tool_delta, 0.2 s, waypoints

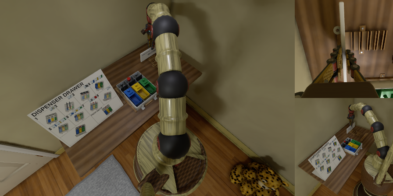R 35 735 879, 0 100 0, 66 0 -75, 9. Base. Camera 861, 0 88 48, 100 0 0

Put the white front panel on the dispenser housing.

R478527482499500499491 B500500500
